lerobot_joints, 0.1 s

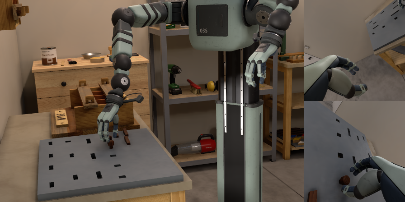R joints 93 13 38 71 22 15 -30, 623 -134 62, 0 0 -100, 100 9 0, 35, tips 13 16 104, 20 63 105, 5 64 105, -8 34 56. L joints 152 22 -25 119 -19 2 -40, 473 348 269, 0 0 -100, -98 19 0, 35, tips 13 -16 104, 20 -63 105, 5 -63 105, -8 -34 55. Torso joints 831. Base. Camera 1725 906 540, -77 -59 -23, -60 80 -5
{"right_j1.pos": 93.0, "right_j2.pos": 13.2, "right_j3.pos": 37.7, "right_j4.pos": 70.8, "right_j5.pos": 22.3, "right_j6.pos": 14.6, "right_j7.pos": -29.9, "right_grip.pos": 44, "right_thumb_x.pos": 12.6, "right_thumb_y.pos": 15.6, "right_thumb_z.pos": 104.2, "right_index_x.pos": 19.9, "right_index_y.pos": 63.1, "right_index_z.pos": 105.2, "right_middle_x.pos": 5.0, "right_middle_y.pos": 64.3, "right_middle_z.pos": 104.9, "right_ring_x.pos": -8.1, "right_ring_y.pos": 34.2, "right_ring_z.pos": 55.8, "left_j1.pos": 152.3, "left_j2.pos": 22.1, "left_j3.pos": -25.1, "left_j4.pos": 119.2, "left_j5.pos": -19.2, "left_j6.pos": 1.5, "left_j7.pos": -40.4, "left_grip.pos": 43, "left_thumb_x.pos": 12.8, "left_thumb_y.pos": -15.8, "left_thumb_z.pos": 104.1, "left_index_x.pos": 19.8, "left_index_y.pos": -62.6, "left_index_z.pos": 105.3, "left_middle_x.pos": 5.2, "left_middle_y.pos": -63.3, "left_middle_z.pos": 105.4, "left_ring_x.pos": -8.2, "left_ring_y.pos": -33.9, "left_ring_z.pos": 55.0, "t1.pos": 831.4, "forward.pos": 0.0, "left.pos": 0.0, "turn_left.pos": 0.0}

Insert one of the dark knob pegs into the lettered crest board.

{"right_j1.pos": 90.8, "right_j2.pos": 12.4, "right_j3.pos": 37.1, "right_j4.pos": 68.7, "right_j5.pos": 20.9, "right_j6.pos": 14.8, "right_j7.pos": -30.2, "right_grip.pos": 38, "right_thumb_x.pos": 12.6, "right_thumb_y.pos": 18.6, "right_thumb_z.pos": 104.2, "right_index_x.pos": 19.9, "right_index_y.pos": 59.1, "right_index_z.pos": 105.2, "right_middle_x.pos": 5.0, "right_middle_y.pos": 60.3, "right_middle_z.pos": 104.9, "right_ring_x.pos": -8.1, "right_ring_y.pos": 34.2, "right_ring_z.pos": 54.9, "left_j1.pos": 152.3, "left_j2.pos": 22.1, "left_j3.pos": -25.1, "left_j4.pos": 119.2, "left_j5.pos": -19.2, "left_j6.pos": 1.5, "left_j7.pos": -40.5, "left_grip.pos": 43, "left_thumb_x.pos": 12.9, "left_thumb_y.pos": -15.8, "left_thumb_z.pos": 104.1, "left_index_x.pos": 19.8, "left_index_y.pos": -62.2, "left_index_z.pos": 105.3, "left_middle_x.pos": 5.2, "left_middle_y.pos": -62.7, "left_middle_z.pos": 105.4, "left_ring_x.pos": -8.3, "left_ring_y.pos": -33.9, "left_ring_z.pos": 55.1, "t1.pos": 831.5, "forward.pos": 0.0, "left.pos": 0.1, "turn_left.pos": 0.0}
